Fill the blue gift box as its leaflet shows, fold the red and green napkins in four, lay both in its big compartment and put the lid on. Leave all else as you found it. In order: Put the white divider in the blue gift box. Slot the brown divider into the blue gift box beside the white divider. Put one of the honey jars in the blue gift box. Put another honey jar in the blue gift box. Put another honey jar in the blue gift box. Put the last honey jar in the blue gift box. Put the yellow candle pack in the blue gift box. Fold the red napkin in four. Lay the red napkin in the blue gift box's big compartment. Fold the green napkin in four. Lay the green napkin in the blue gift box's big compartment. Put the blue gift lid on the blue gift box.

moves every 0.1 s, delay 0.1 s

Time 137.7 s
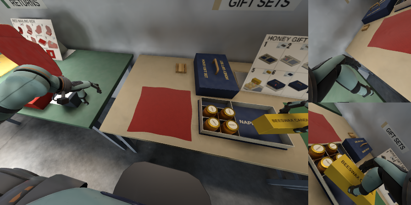C554 R607580286500600501498499600045t513510605i518567605m503568605e629535193 L424592326500600500454500411064t513499605i517422606m504423605e366562251

Rt500512498
hold
hold
hold
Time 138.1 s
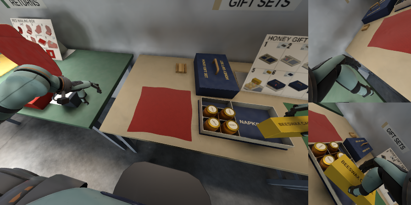C555 R608579284500600500497500600045t512510604i518567605m503568605e628538189 L424592326500600500454500411064t513499605i517422606m504423605e366562251

R501497498
R504497496500501500500e500507499
R506496494500502499500e501518498
R506496494500503499500e503531498
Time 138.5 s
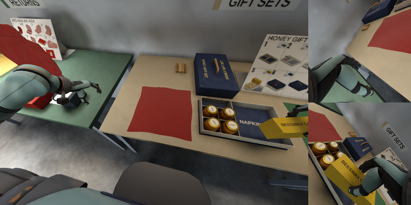C555 R610579283501600500498500600045t512510604i518567605m503568605e628539189 L424591326500600500454500411064t513499605i517422606m504423605e366562251

R504498495500502500500e503536503
R500500498500500501500e502539508
R497500502500499501500e502538514
R494499505500498500500e501531519
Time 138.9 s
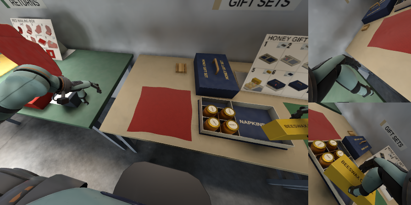C555 R611579282500600500499500600045t512510604i518567605m503568605e629554190 L424591326500600500454500411064t513499605i517422606m504423605e366562251

R493499505500497500500e501522516
R495498502e500512510
hold
R499497499
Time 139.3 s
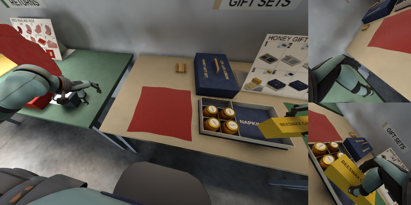C555 R609579284500600500496500600045t512510604i518567605m503568605e629565196 L424592326500600500454500411064t513499605i517422606m504423605e366562250

hold
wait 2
R500498499
Rt502512499
hold
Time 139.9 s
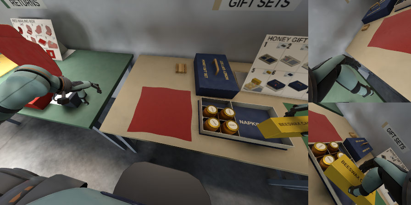C554 R609580284500600500496500600045t512510604i518567605m503568605e629565196 L424592326500600500454500411064t513499605i517422606m504423605e366562251

R499497499
hold
hold
R493498509500501500500
